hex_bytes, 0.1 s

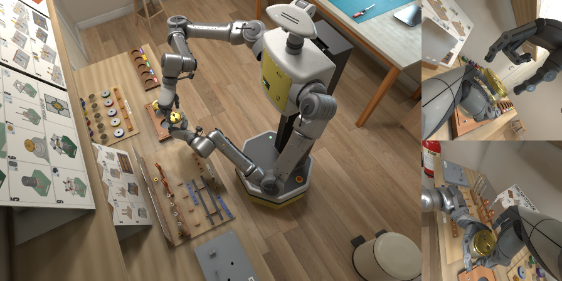R -248 964 732, 1 100 0, -37 0 -93, 48, tips 11 6 134, 16 94 135, 7 47 80, -11 44 72. L -254 1031 772, -15 9 98, 99 0 15, 21, tips 14 -22 134, 25 -65 130, 3 -52 129, -12 -58 127. Base. Camera 2061, -7 85 52, 100 8 0

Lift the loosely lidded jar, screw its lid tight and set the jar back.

8008018068047FD750A7F8078297D48007D57D4800800800800800800800800800800800800F1A800800800800800800800800800800800800800800800
